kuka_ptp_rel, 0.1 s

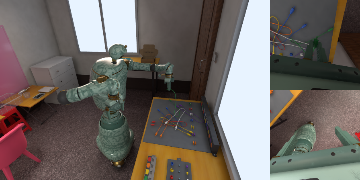R joints 71 109 -39 132 -110 122 -172, 298 -427 259, 0 1 -100, -36 -93 -1, 110. L joints 90 23 -63 85 123 -135 -86, 582 122 187, 8 -3 -100, 20 98 -2, 12. Torso joints 237. Base. Camera 691 -1123 860, -30 82 -48, 95 31 -5

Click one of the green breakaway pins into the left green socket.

L: PTP_REL {A1 2.02, A2 -0.56, A3 -0.12, A4 0.43, A5 -0.98, A6 1.58, A7 9.95}
L: GRIP(0.0)
